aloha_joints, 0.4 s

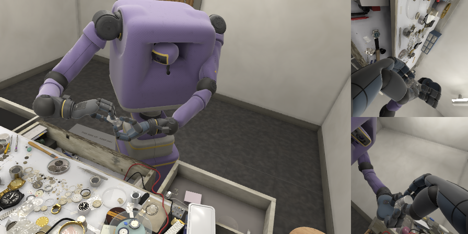R joints 8 42 12 98 124 -77 -62, 422 -314 183, 14 76 -64, 34 57 75, 16, tips 17 23 105, 26 55 107, 7 55 107. L joints 50 -14 -71 49 145 -36 60, 430 -281 155, -17 -76 63, -11 65 76, 21, tips 18 -20 105, 26 -57 106, 7 -57 106. Torso joints 355. Camera 1175 -460 720, -73 39 -56, 38 91 14
[0.876, -0.247, -1.235, 0.856, 2.530, -0.630, 1.047, 0.26, 0.018, -0.020, 0.105, 0.026, -0.057, 0.106, 0.007, -0.057, 0.106, 0.144, 0.730, 0.212, 1.703, 2.168, -1.345, -1.081, 0.19, 0.017, 0.023, 0.105, 0.026, 0.055, 0.107, 0.007, 0.055, 0.107, 0.355]

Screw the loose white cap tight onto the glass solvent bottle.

[0.843, -0.230, -1.238, 0.918, 2.561, -0.525, 0.908, 0.07, 0.017, -0.039, 0.100, 0.026, -0.044, 0.100, 0.007, -0.051, 0.103, -0.173, 0.882, 0.298, 2.004, 1.940, -0.832, -0.300, 0.01, 0.021, 0.053, 0.092, 0.026, 0.034, 0.096, 0.007, 0.045, 0.103, 0.354]
